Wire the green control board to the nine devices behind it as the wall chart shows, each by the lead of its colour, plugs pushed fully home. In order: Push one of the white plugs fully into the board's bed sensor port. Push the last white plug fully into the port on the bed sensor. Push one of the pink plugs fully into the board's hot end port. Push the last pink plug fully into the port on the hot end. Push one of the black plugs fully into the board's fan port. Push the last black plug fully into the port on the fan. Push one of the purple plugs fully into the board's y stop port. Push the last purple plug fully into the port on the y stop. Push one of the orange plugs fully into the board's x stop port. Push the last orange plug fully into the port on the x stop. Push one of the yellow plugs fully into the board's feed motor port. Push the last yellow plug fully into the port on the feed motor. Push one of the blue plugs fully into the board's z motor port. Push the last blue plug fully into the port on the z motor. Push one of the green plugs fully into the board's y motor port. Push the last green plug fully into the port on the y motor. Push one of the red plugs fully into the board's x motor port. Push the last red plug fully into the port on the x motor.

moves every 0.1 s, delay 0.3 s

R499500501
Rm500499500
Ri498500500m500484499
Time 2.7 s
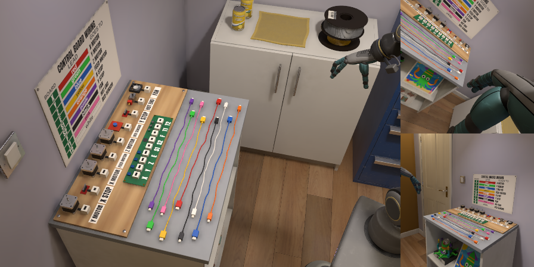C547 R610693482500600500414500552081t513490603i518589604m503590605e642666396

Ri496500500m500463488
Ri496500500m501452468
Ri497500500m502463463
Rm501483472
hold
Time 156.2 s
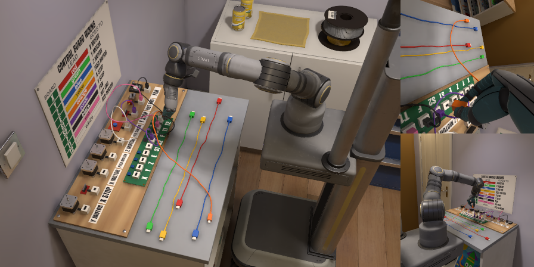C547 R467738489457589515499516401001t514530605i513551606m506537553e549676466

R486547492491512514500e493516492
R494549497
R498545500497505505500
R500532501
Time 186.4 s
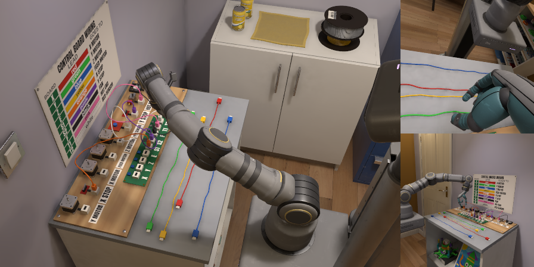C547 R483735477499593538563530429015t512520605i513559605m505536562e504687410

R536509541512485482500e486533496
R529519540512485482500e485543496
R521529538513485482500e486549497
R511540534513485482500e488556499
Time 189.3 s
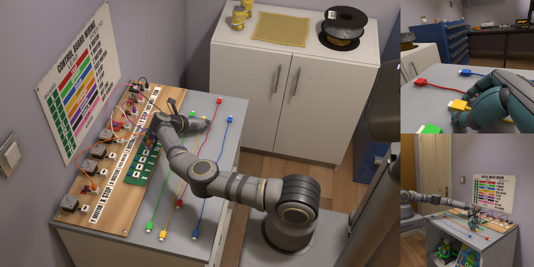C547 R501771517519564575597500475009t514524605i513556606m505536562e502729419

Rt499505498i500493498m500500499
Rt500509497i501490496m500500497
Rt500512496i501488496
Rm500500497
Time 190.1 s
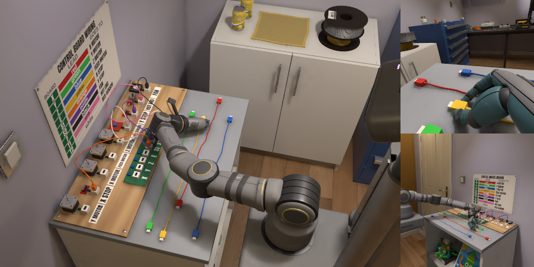C547 R501771517519564575597500475004t513527604i513552605m505537558e503729419

hold
R505488498499501502500m500500498
R510476496497503504500
R513469495495507508500t501509497i502490497m500500498
R512471494492511512500t500506498i501493498m500501498
R511474494490513516500t500505499i501495499m500501500
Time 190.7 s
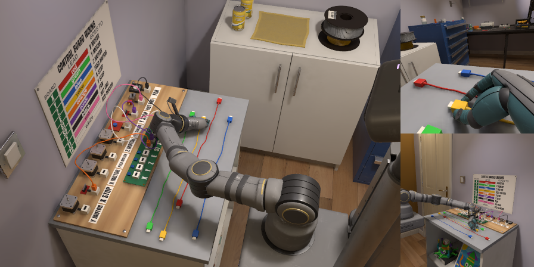C547 R502769517519565574597501474005t513527604i513552605m506537555e502728418

R510476494489515517500m500500501
R510477493489515518500
R510478492489515518500i501494498m500500502
R510478492489515518500
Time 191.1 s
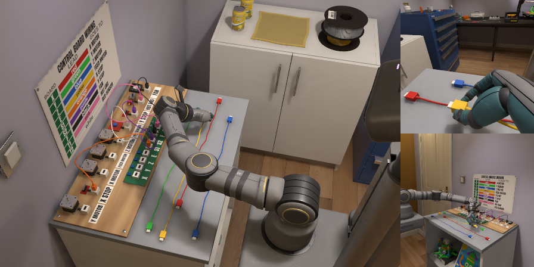C547 R506760514517575564590514459006t513527604i513553606m506537554e501718420

R510478491488515518500
R510479491488515518500
R510479491488515518500
R510479491489515518500
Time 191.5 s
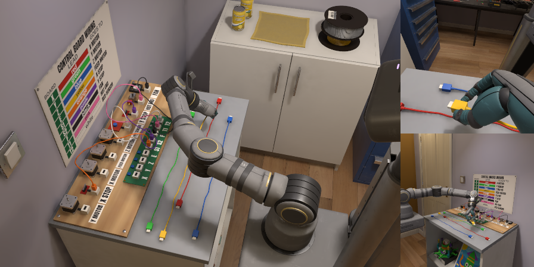C547 R509753511511585552578525443006t513527605i513552605m506537556e504708424

R509479491489515518500
R508480489489515518500
R507480488488515518500
R505481487488515518500
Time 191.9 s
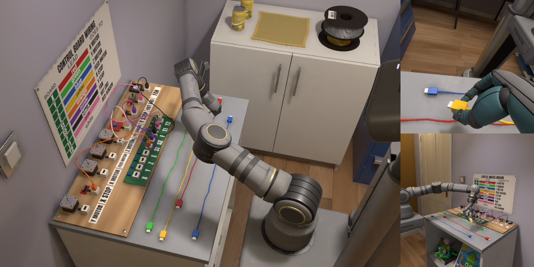C547 R512747508501591540562531428006t513527605i513552605m506538556e508700429

R502482486488515518500
R498484484489515518500t501506499e515478506
R495486483489515518500t501506498e517475504
R491489482489515518500e518473503
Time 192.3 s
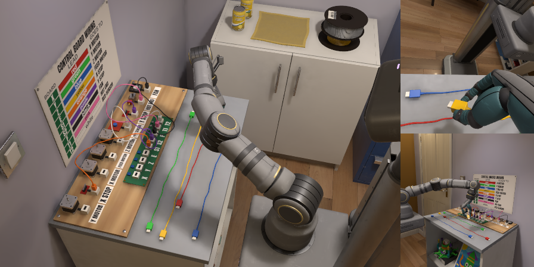C547 R513742504490595531546532417006t513527605i513552605m506538556e514694432

R489492482488515518500e520473502
R487495483488515518500e519476502
R486497484488515518500e519479502
R485498484489515518500e516482501
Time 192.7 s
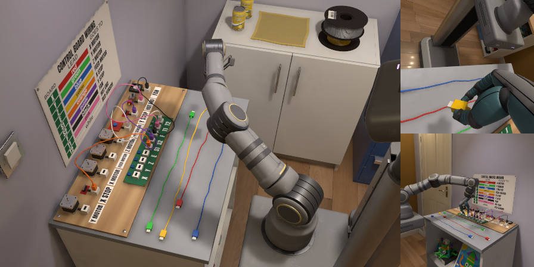C547 R510739497474594522523528407006t513527604i513552605m506538556e519686433

R483499484489515518500
R483499485489515518500
R482500486488515518500
R482501487488515518500
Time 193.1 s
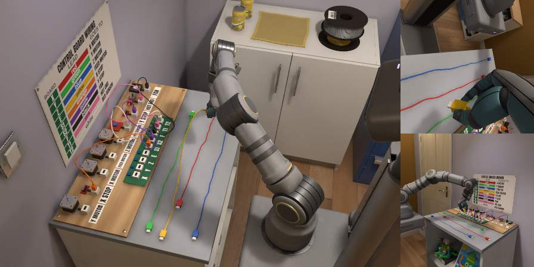C547 R504738492459590516502519402006t513527604i513552605m506538556e524679433

R480501487489514517500e511489499
R472501484491512515500e508488495
R461500481493509511500
R448499479496506507500
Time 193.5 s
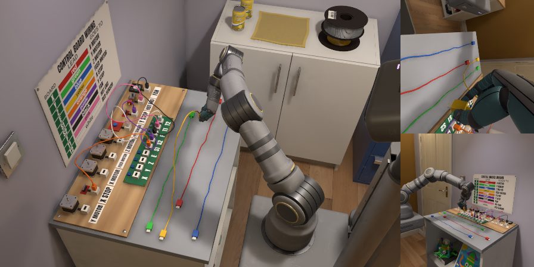C547 R499738489446583514486507401006t513527604i513552605m506538556e526677433

R438499479
R431500479
R429501480
R430507481t501507498i500493498
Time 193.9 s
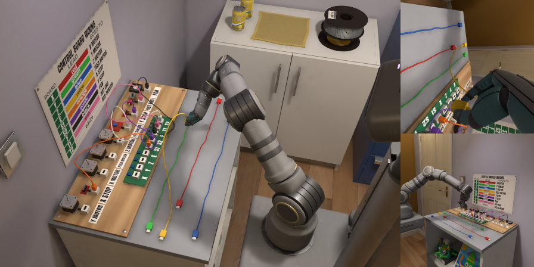C547 R482738482439578514477499403006t513527604i513552605m506538556e526674429

R434516482t502508498i501492498m500500499
R448534486t502509498i501491498m500500498
R464549490500500501500t501510497i501490497
R481553495t501511497i502489497m500500498
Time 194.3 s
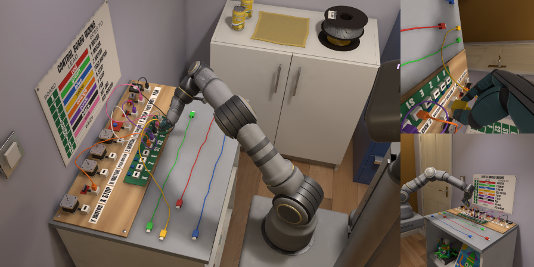C547 R463740477440578514477499403005t514527604i513552605m506538556e519678427

R492547498i502488496
R498531499
Rt500508498i501492497
Rt500505499i501495499
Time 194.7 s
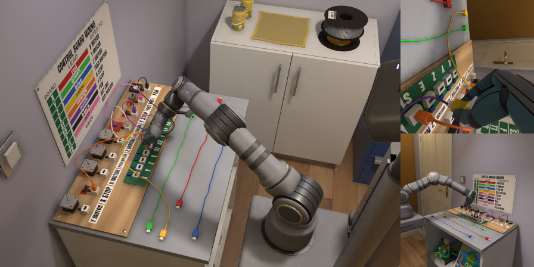C547 R454756475439578513477499403005t514527604i513552606m506538553e515686429

Rm500500501
Rm500500502
hold
R500501500
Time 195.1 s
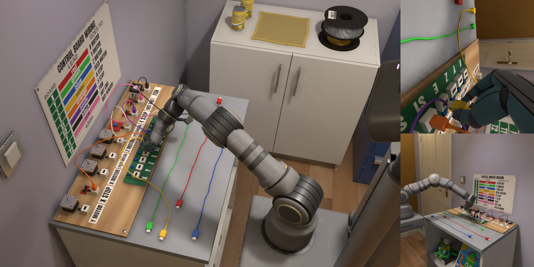C547 R454759474439578513477499403006t514527605i513553606m506538553e514688429

R500503500501499501500i501493498
R501505500502497503500
R501506500
R501506500500500502500
R500505499499506501500
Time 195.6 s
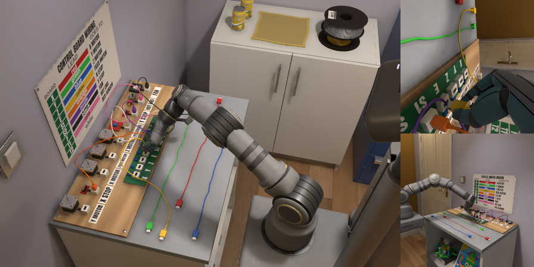C547 R454759474438578514478499403006t514527605i513552606m506537555e514688429

R499504499498509501500t500507498
R499503500498502501500t500506498
R500503502498493501500t501506498
R500503503498493500500t502506498
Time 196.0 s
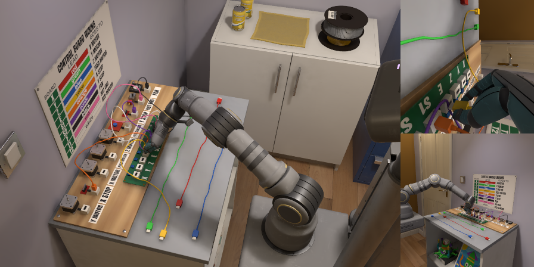C547 R454761474437576515475499403005t513527605i513552606m506538555e514688429

R500503502498498500500
R500501500499502500500
Ri501492498
Rt501507498i501491497
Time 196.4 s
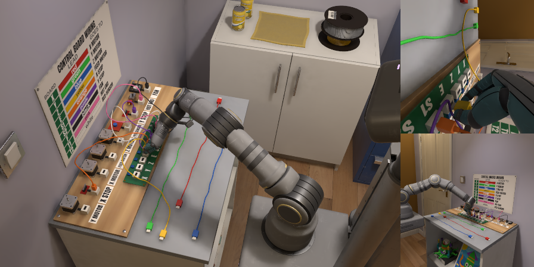C547 R454762475436576511479497402005t513527604i513553606m506538555e514690431

Rt501505499i501493498
hold
Rt501506499
hold
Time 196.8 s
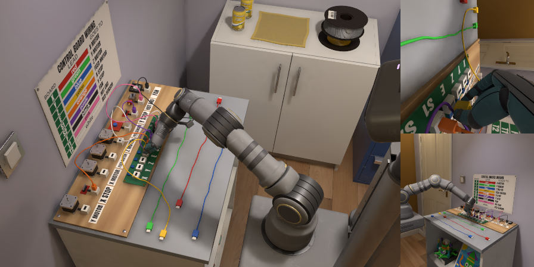C547 R454762475436576512477496403005t513527604i513552606m506538555e514690431

R500496500502498499500
R500492499505497499500
R499492499i500494498
hold
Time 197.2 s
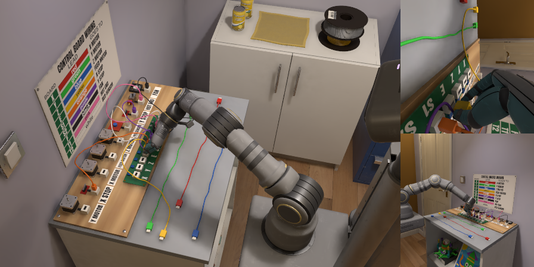C547 R454762475436576512477497403006t513527605i513552606m506538555e514690431

R500497500
Rm500500501
hold
hold
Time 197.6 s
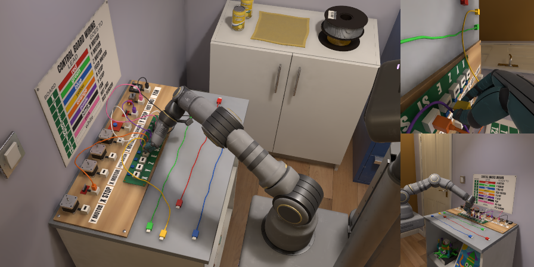C547 R454760474436576514480501402006t514527605i513552605m506538555e514688429

hold
hold
R500501499
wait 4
R508486498501499499500
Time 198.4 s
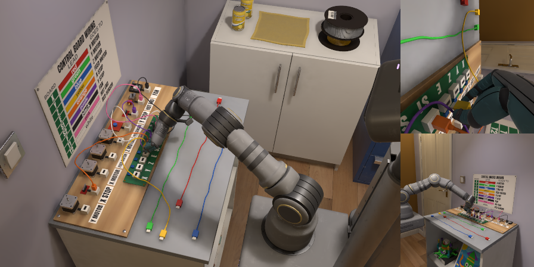C547 R454760474436576514480501402006t514527605i513552605m506537556e514688429

R516472496502498498500
R521463495504494493500
R522462496507491488500
R522464499509488484500t500507498i501493498
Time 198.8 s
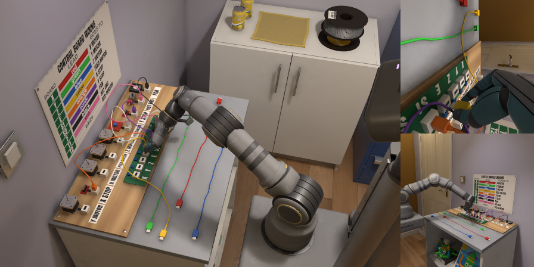C547 R457755473437576514481502402006t514527605i513552605m506537556e515685428

R523467502511486482500t500508498i501492498m500500499
R526472508511485481500t501509497i502490497m500500498
R528477513512485481500t501511497i502489497
R530484518511486481500i502488496m500500498
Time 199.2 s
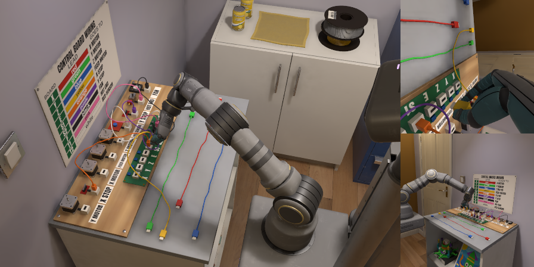C547 R464745473448584514495514401005t513527605i513552605m506537555e516679424

R530489521511486481500
R529494524511486481500
R529496526512485481500t501512496
R529499527512485481500
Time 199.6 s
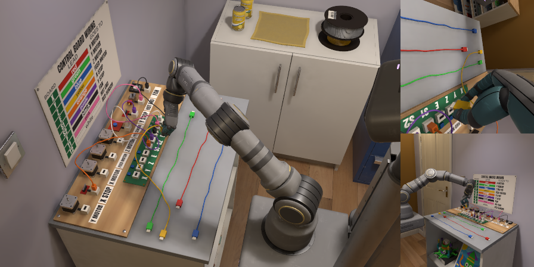C547 R473740478461591518512524404005t514527605i513552605m506538553e516679424

R528499527512485482500
R528499527511486482500
R528500526511486482500
R529500526512486481500
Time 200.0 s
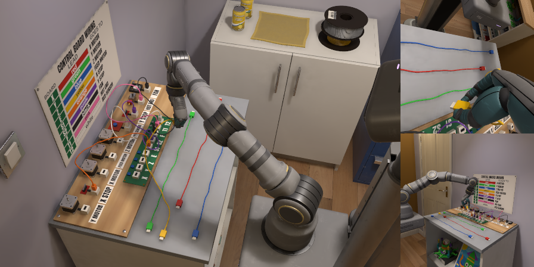C547 R483739487478594525535532412005t514527604i513552605m506537553e515683426

R528500526512485481500
R528500526512485481500
R528500526512485481500e490512495
R528500526512485482500e486515491
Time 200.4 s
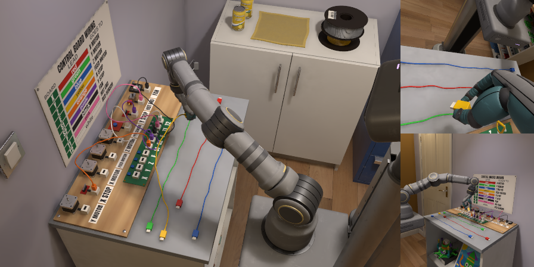C547 R493740495493594535554533423005t514527604i513552605m506537553e513687428

R529500526512486482500e484518490
R528502526512486482500e483521488
R527505526512486481500e482527488
R522513525512485481500e481534487
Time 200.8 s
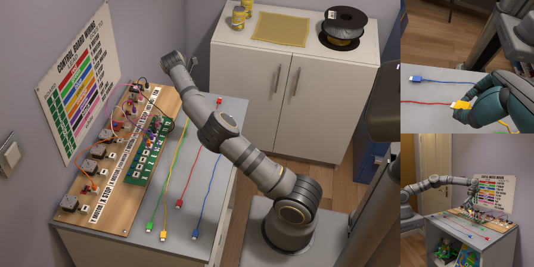C547 R501740503503590544570530435005t514527604i513552605m506537553e510691426

R516520523512485481500e481541488
R507528518512485481500e482547484
R499534513512485482500e484551481
R492537508512485482500
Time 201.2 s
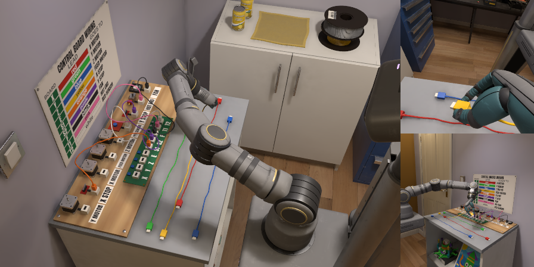C547 R509744512513581557585520452005t514527604i513552605m506537553e504701422

R488539505512486482500
R484544504510488484500t500508498i501492498
R482549503508491488500t500505499i500495499
R482548503505494493500i501495499m500500501
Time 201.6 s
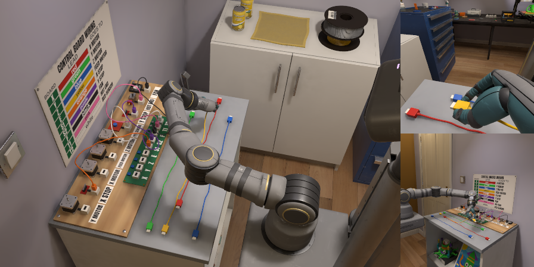C547 R508753515518571568594509466005t514527604i513552605m506537553e500716417

R485542503m500500502
R490529503
hold
hold
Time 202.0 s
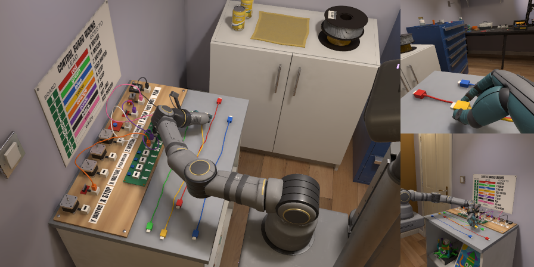C547 R503768516520564574597500474006t513527605i513553606m506537554e501727417

hold
Rt500506498i500493498m499500501
Rt500507498i500492498
R500500500t500508497i501491497m500500499
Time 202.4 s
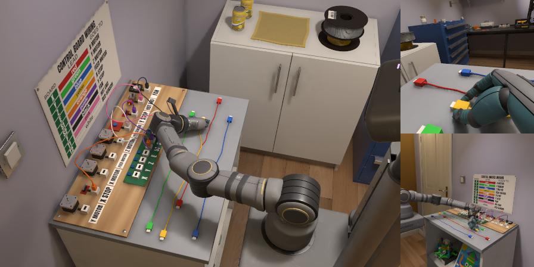C547 R501771517519564575597500475006t514527605i513553606m506537555e503729419

hold
Rm500500498
hold
hold
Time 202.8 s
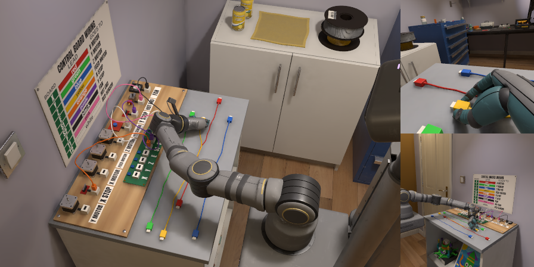C547 R501771517519564575597500475005t513527604i513552605m506537555e502729419

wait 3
Rt501508498i501493498
Rt500504499i500496499
Rt500499500i500501500
hold
Rt500498500i500502500
Rt500498500i500502500
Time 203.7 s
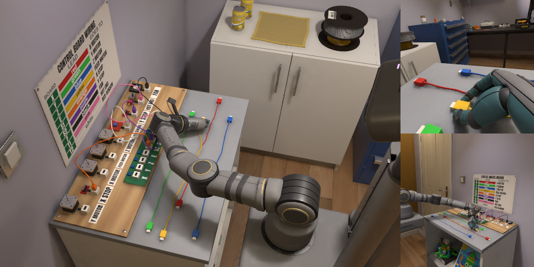C547 R501771517519564574597500475007t513526604i513553605m505537554e502729419

Rt500497500i500504500
Rt500494500i500507500m500499504
Rt499493500i499508500
Rt499494500m500499506
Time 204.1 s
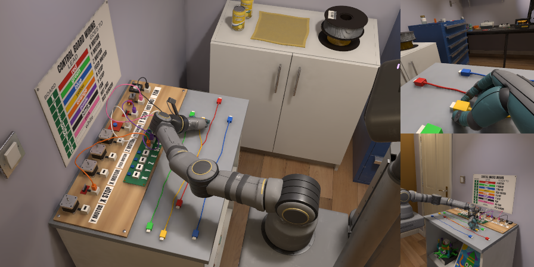C547 R501771517519564574597501475009t514524604i513554605m505537554e502729419

Rt499497500i499504500m500500505
R500495498t499499500m500500504
R499488495t499501500
R497482489t500503500i500499500
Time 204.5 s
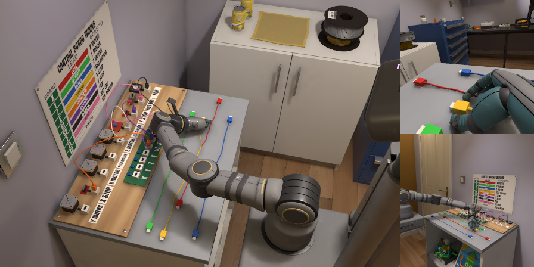C547 R501771517519564574597500475019t513517604i513561605m505536560e502729419

R496480484t501507499i501493499
R496484484t500501500i500497500m500500501
Rt500503500i500497500
Rt500497501i500501501
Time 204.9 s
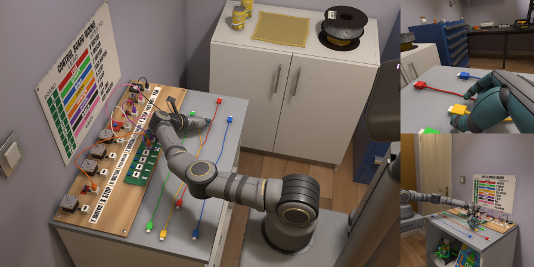C547 R500766513519564574597501475014t513521604i513559605m505536562e500727415

Ri500501500
hold
Rt500499500
hold
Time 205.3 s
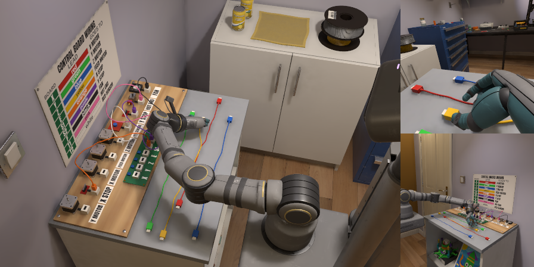C547 R500765512519564574597501475016t513519605i513560605m505536562e499726412

R499500499499500500500
R499500499496499500500
R498500498
R499500499497500501500
R500500499498500501500
R500500500
hold
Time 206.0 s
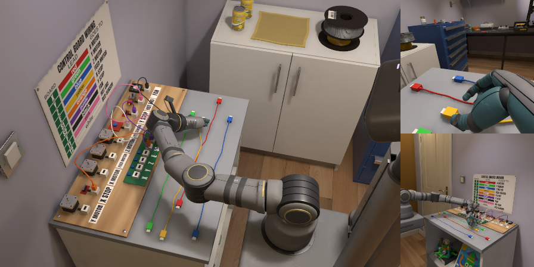C547 R499765511518566572597500475016t513519605i513560605m505536562e499725412

hold
R502504508t500501500
R504509514501501499500t500506499i500496499m500500499
R505516516t500501500i500499500m500501500
R504520513
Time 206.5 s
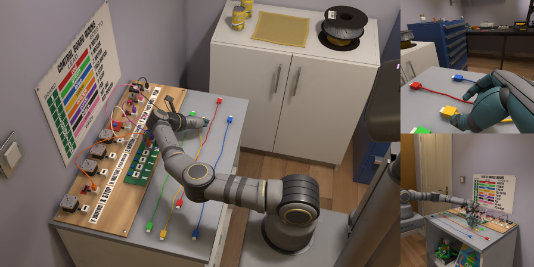C547 R499765511518567572597500475016t513519605i513560605m505536562e499725413

R502516508
R501510504
hold
Rt500503500i500498500
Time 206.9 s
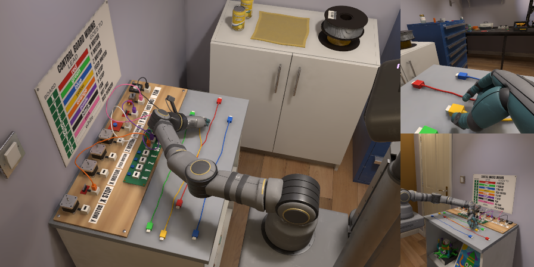C547 R501770515519567572597500474014t513521605i513559605m505537562e502728419

Rt499505500i500496500
hold
Rt499505500i500496500
Rt499505500i500496500
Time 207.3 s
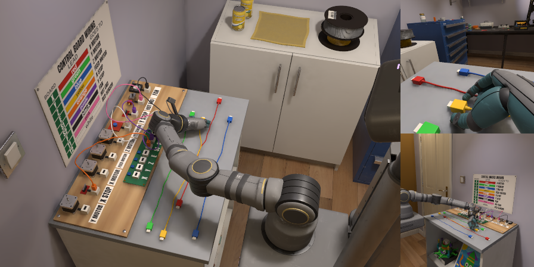C547 R501771516519566572597500474012t514523605i513557605m505537562e502728419

Rt499505500i500496500
Rt498506500i500495500
Rt499503499i500497499
Rt499507497i501493498m500500499
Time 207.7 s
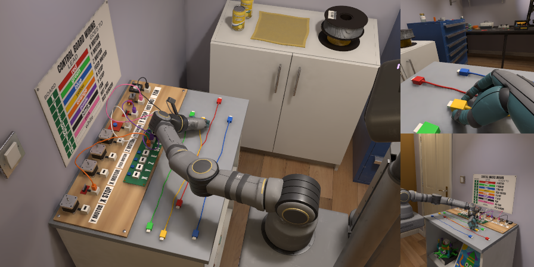C547 R501771516519566572597500474007t514526605i513554606m505537562e502728419

Rt499511495i501490496m500500497
Rt499512496i501490497
Ri501489497m500500497
Rt500511497m500500497
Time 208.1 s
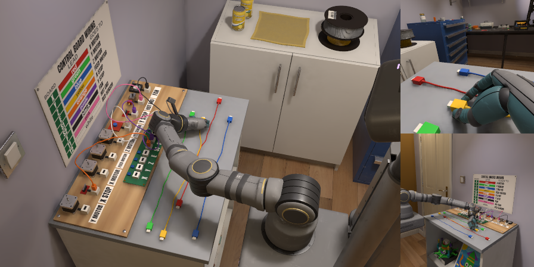C547 R501771516519566572597500474005t514528604i513553605m505537561e502728419

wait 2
R505487498499502502500m500500497
R510475496498504504500
R513468495495508509500t500510497i501491497
R512470494492512513500t500506498i501494498m500500498
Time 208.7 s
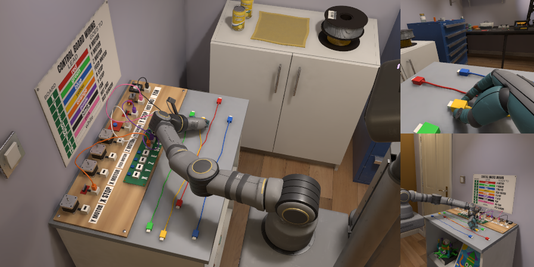C547 R501771516519566572597500474004t514528605i513553605m505537557e502728419

R511473494490514516500t500505499i501495499m500500499
R510475493489516517500m500500501
R510477492488516518500
R510477492488516518500
